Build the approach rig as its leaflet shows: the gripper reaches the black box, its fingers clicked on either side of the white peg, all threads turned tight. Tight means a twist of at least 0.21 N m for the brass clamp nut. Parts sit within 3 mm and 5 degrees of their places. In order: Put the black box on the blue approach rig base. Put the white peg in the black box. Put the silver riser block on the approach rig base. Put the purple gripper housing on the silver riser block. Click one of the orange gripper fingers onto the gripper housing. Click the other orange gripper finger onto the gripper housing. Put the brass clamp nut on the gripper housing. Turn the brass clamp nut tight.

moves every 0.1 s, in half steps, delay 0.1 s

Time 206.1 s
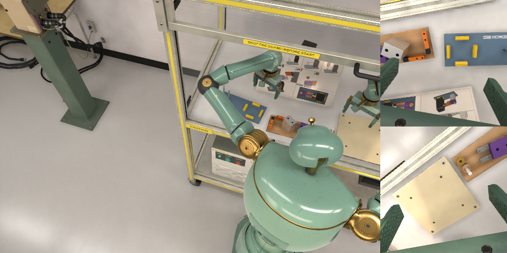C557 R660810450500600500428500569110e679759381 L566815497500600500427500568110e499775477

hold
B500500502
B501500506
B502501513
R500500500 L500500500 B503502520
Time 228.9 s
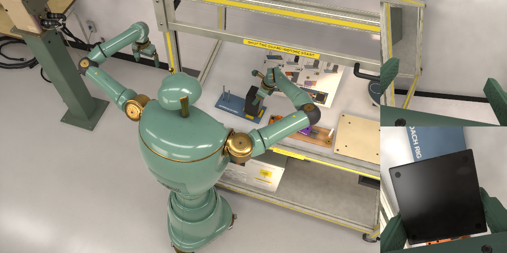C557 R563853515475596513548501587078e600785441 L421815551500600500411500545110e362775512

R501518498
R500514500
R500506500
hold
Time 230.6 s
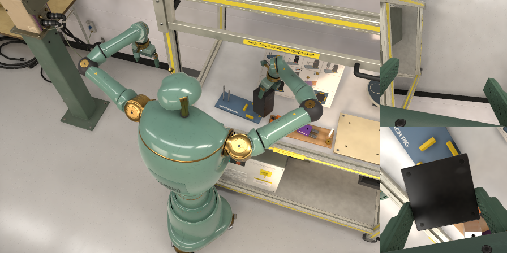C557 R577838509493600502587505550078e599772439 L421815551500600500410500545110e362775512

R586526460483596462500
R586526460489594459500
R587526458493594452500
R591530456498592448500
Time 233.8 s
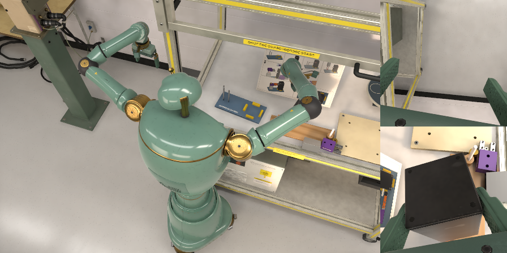C557 R625837500552583483497482402079e598773439 L421815551500600500411500545110e362775512

R470502524504420537500
R470502524509418533500
R470500524516416528500
R468500523521414524500
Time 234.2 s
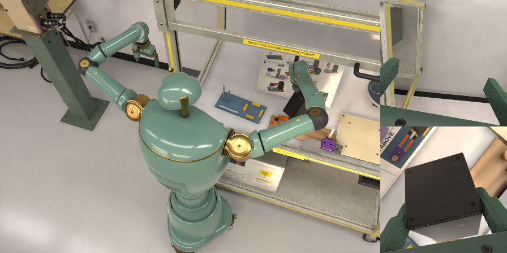C557 R618837506528595510556492418079e603777429 L421815551500600500410500545110e362775512

R466498522527416518500
R466496522531418514500
R468494523536420510500
R468494523541422505500
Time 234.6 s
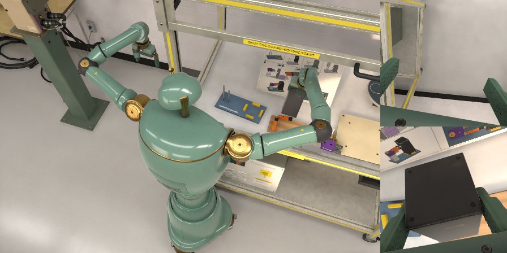C557 R611837511499593537593514467079e606784419 L421815551500600500410500545110e362775512

R468494523548424501500
R467492520553428496500
R456494523551428495500
R443498529549426496500
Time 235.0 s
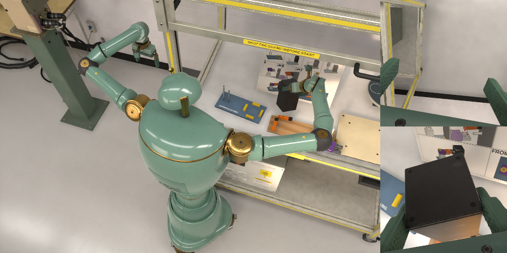C557 R604836516471576558595515527079e607791414 L421815551500600500411500545110e362775512

R423504536535426500500e493524563
R405512539518426501500
R411512533509440501500
R431508527506456501500
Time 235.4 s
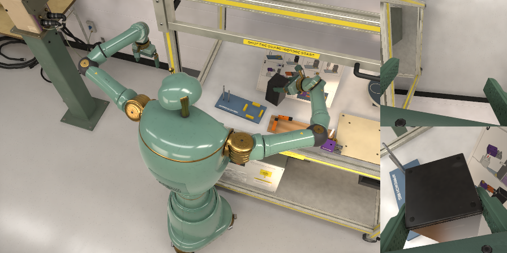C557 R588837524440561551566502575079e605797426 L421815551500600500410500545110e362775512

R462502513502476501500
hold
R499498497502500501500
hold
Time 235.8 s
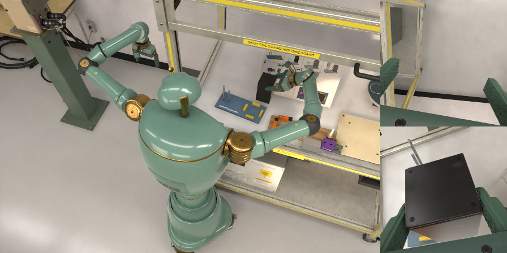C557 R579838528430560538548501588079e602798437 L421815551500600500411500545110e362775512

R499500497
R485506489
R469514475497502501500
R459520464
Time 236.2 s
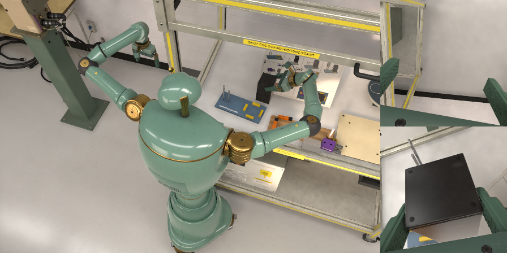C557 R577839527430560539549500587079e603799435 L421815551500600500410500545110e362775512

R453524461498502503500
R453524461
R459520464499502502500
R468516472
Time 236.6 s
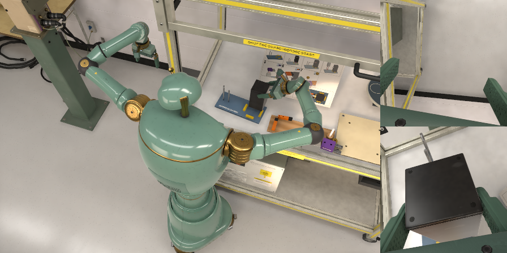C557 R568844520430560539550502586079e605801427 L421815551500600500410500545110e362775512

R478510482499500502500
R489510491
R498514496
R499518497
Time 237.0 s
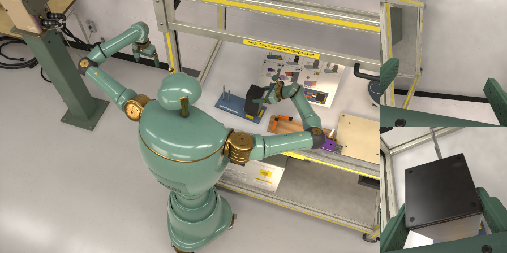C557 R563848515430560539551503586079e606803423 L421815551500600500410500545110e362775512

R498520499
R498518499
R498516499
R500508500e501496503
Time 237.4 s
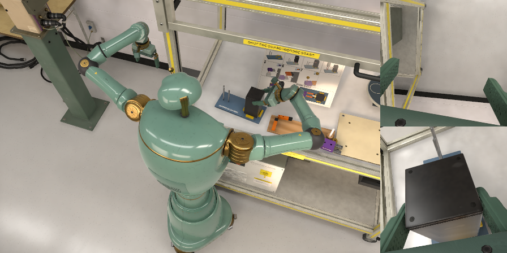C557 R563852515430560539551503586079e605805424 L421815551500600500411500545110e362775512

hold
hold
hold
R500500500500500500517
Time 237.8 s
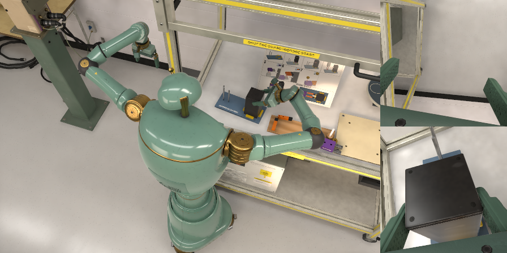C557 R563853515430559539551503586078e605804424 L421815551500600500411500545110e362775512

R500498500500500500521
hold
hold
hold
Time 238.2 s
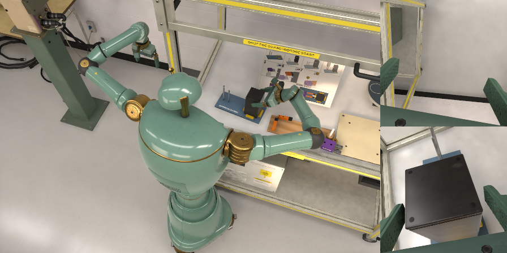C557 R563853515430559539551503586099e605804424 L421815551500600500410500545110e362775512

hold
hold
hold
R499500497
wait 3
R521480487
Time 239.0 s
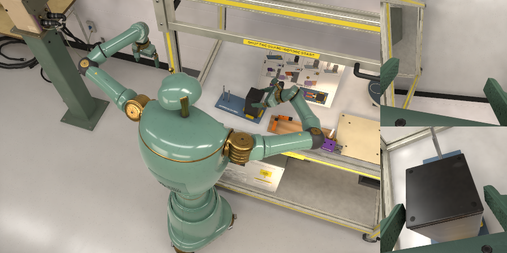C557 R563853515430559539551503586099e605804424 L421815551500600500411500545110e362775512

R548462473496502500500
R571460463479512497500
R581472457457526494460
R578492462440542488460
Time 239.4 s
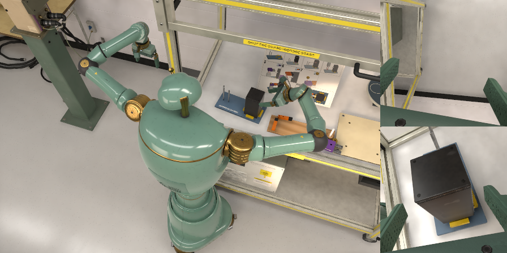C557 R574846509433564537556512582099e607800419 L421815551500600500411500545110e362775512

R569510469429554483460
R566520471427564478481
R563520472432570474500
R566518471438576471500
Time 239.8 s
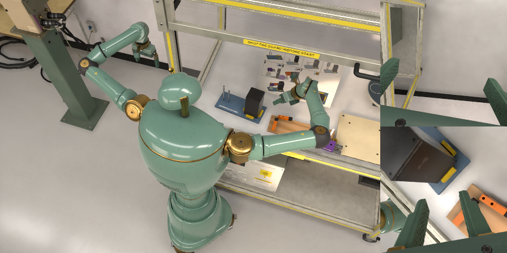C557 R589849502455586522586535538040e607792418 L421815551500600500410500545110e362775512

R567518470444578465500
R567516470452580460500
R568514471458582457500e490472529
R568514471466584452500e491474532
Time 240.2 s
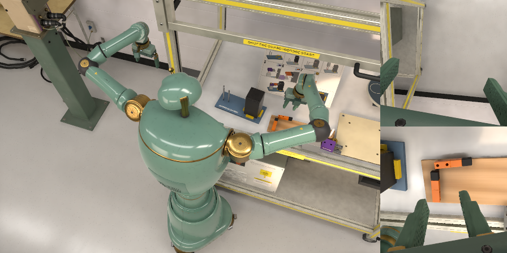C557 R603852495486599503595514472040e606786423 L421815551500600500410500545110e362775512

R567512470472582449500e490478533
R567510470481580445500
R568508471487580439500
R566508471495578437500
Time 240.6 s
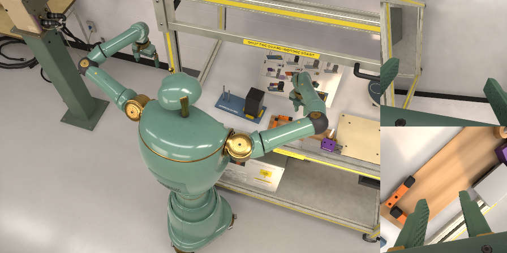C557 R617855489519597483559475424040e604782429 L421815551500600500411500545110e362775512

R566508471501576431500
R565506473508570428500
R565506473514566425500
R565504473521562422500
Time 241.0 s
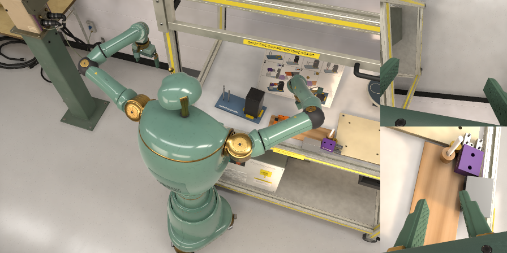C557 R632856483550579465493463407040e602783436 L421815551500600500410500545110e362775512

R559502474524554424500
R547502479522540434500
R534502485518524450500
R518500492511512474500
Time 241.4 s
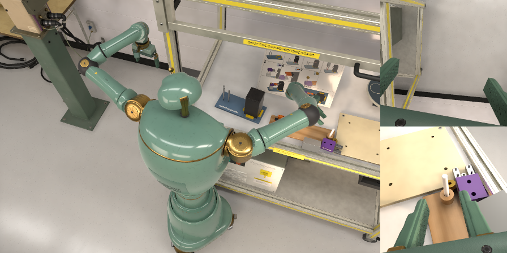C557 R643857477570554453448493415040e600788442 L421815551500600500411500545110e362775512

R505498496503504490500
hold
hold
R511512490
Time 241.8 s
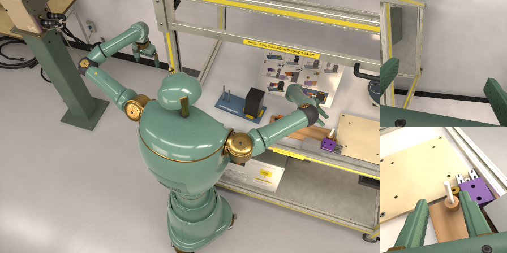C557 R645857477572550452445500416040e599789444 L421815551500600500410500545110e362775512

R523526481
R532538473
R537542468
R539536469
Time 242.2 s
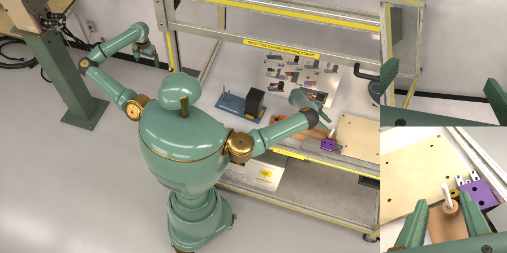C557 R650863472572550452445500417040e601793442 L421815551500600500411500545110e362775512

R534526474
R524518484
R516512489
R509504493
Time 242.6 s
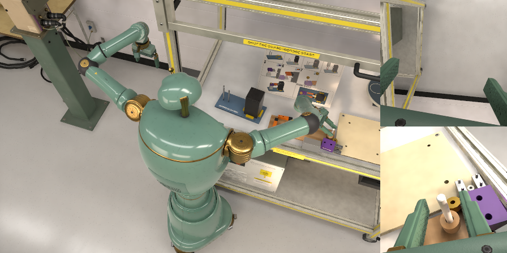C557 R656869468572550452445500416040e602798438 L421815551500600500410500545110e362775512

hold
R500500500
R500500500500500500460
hold
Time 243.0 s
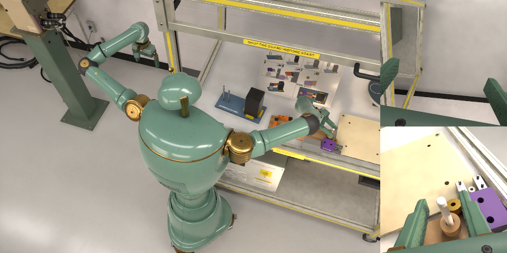C557 R657869467572550452445500416040e602798438 L421815551500600500410500545110e362775512

hold
hold
hold
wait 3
R500482500
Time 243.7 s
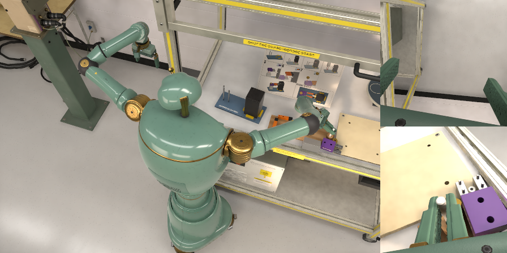C557 R657869467572550452445500416009e602798438 L421815551500600500411500545110e362775512

R498462499
R493442500498498503500
R482428508490494508500
R454418524477484519500
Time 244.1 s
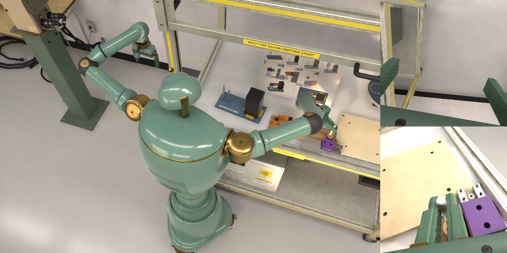C557 R655858468572551453448496415009e603790435 L421815551500600500410500545110e362775512

R424416539466472531500
R408420546459464538500
R402428549454458543500
R392444553447450547500
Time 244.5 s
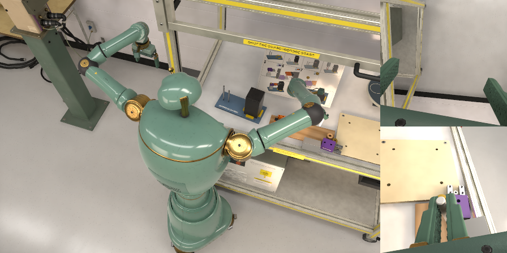C557 R640843476570557456472465411009e601778437 L421815551500600500410500545110e362775512

R389460555445444551500
R387476559441438553500
R389492555443436554500
R386500556443430554500
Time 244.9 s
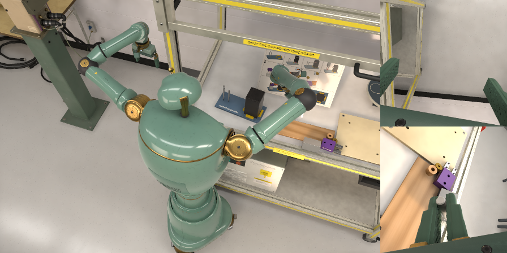C557 R617836488565565460527431433009e593766446 L421815551500600500410500545110e362775512

R386504556446428552500
R381504560447424550500e458500552
R378504561450424549500e456506551
R376504561451424548500e446506556
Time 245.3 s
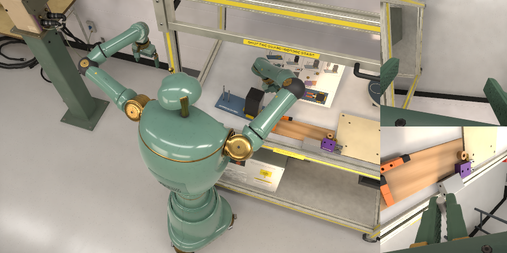C557 R592836501559574466576435490009e583763458 L421815551500600500411500545110e362775512

R376504561455426545500e436504557
R376504561459426543500
R377506560463428539500
R377508560469436533500
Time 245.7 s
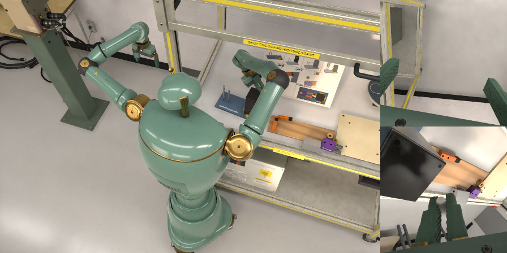C557 R566837515551581471580468551009e570764470 L421815551500600500411500545110e362776512

R377512560474444529500
R378518561480456523500
R386526556485466517500
R417550539490474513500
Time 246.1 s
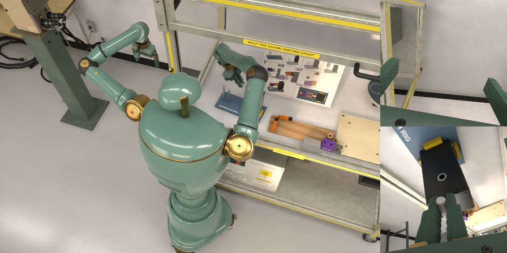C557 R541839528546585473558494581009e550768481 L421815551500600500410500545110e362775512

R457570519495482509500
R489568503499490506500
R508552495
R510528494
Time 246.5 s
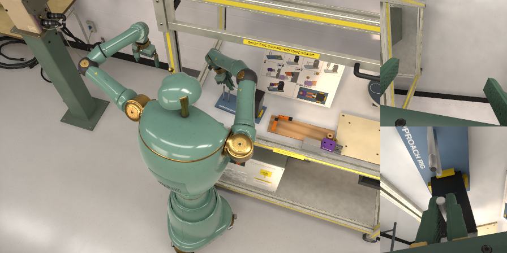C557 R533852531544586475549500587009e541779486 L421815551500600500411500545110e362776512

hold
hold
hold
R508516495
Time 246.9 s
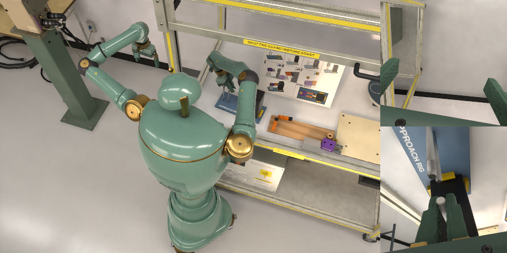C557 R534855531544587475549500587009e543781486 L421815551500600500410500545110e362776512

R515532490
R515530490500498500500
R509518496
R506508497
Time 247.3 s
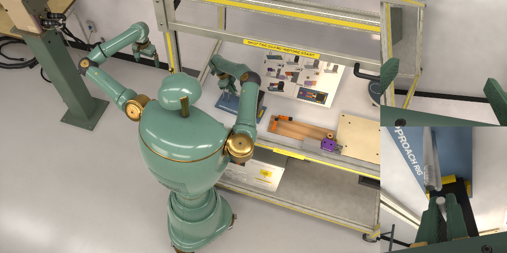C557 R537860530544587476548500588009e545783486 L421815551500600500411500545110e362776512

R506502497
hold
hold
hold
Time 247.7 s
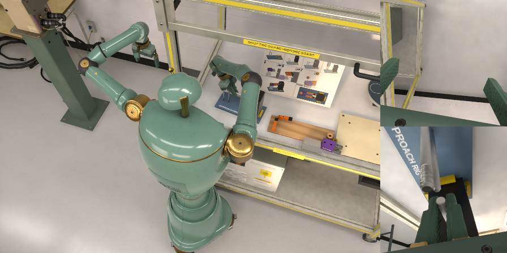C557 R538861529544587476548500588009e546783486 L421815551500600500410500545110e362776512

hold
R501498498
hold
R504498498
R505498496
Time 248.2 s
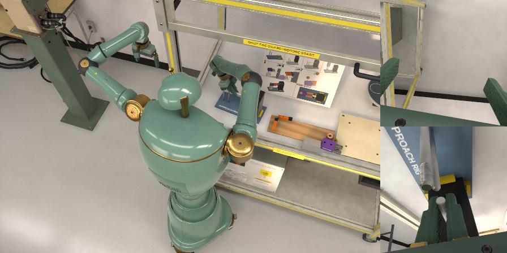C557 R538861529544587476548500588009e547783485 L421815551500600500411500545110e362776512

R508498495
R508500495
R508500495
R505498496
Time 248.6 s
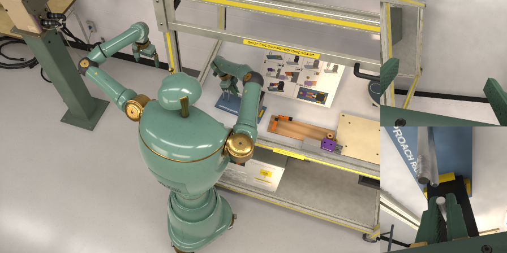C557 R539861528544587476548500588009e548783485 L421815551500600500411500545110e362776512

R504498498
hold
hold
hold
R509500493
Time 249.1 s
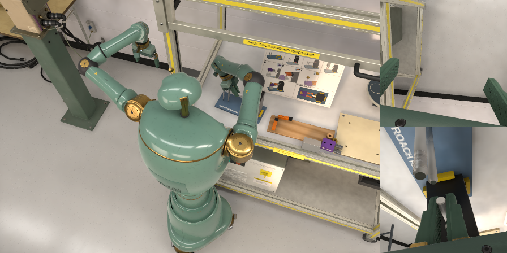C557 R540860528544587476548500588009e549783485 L421815551500600500411500545110e362776512

R518500490
R524498486
R528498484
R529500482e532498489
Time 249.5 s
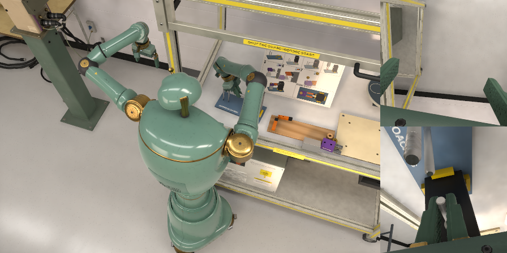C557 R543861526544587476548500588009e552781484 L421815551500600500411500545110e362776512

R529500482498502499500e529500489
R521500487
R514500492
R506498497
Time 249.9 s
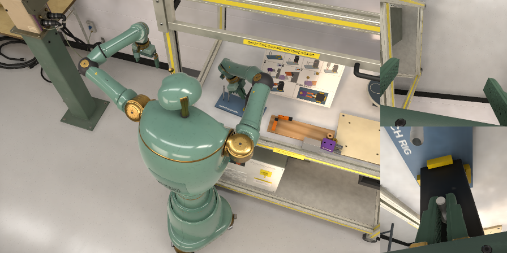C557 R549861523544586475549500587009e558781481 L421815551500600500411500545110e362776512

hold
hold
hold
R500500500502500501522
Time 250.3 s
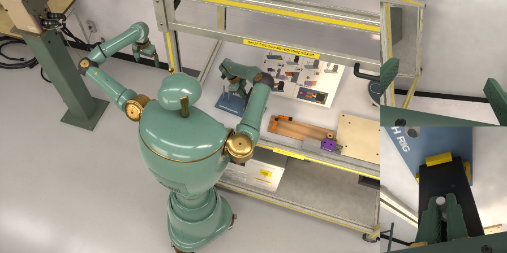C557 R550861523544586475549501587009e559781481 L421815551500600500410500545110e362776512

hold
hold
hold
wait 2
R487472506
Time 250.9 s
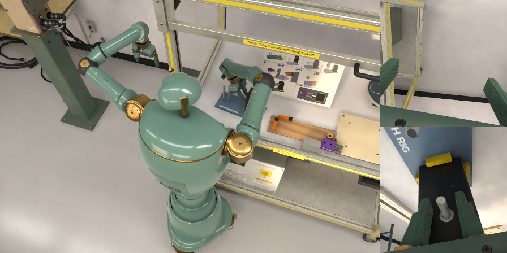C557 R550861523544587476549500587031e559781481 L421815551500600500411500545110e362776512

R475444511
R475416504498498499500
R488400488494498499540
R521406457488496497540
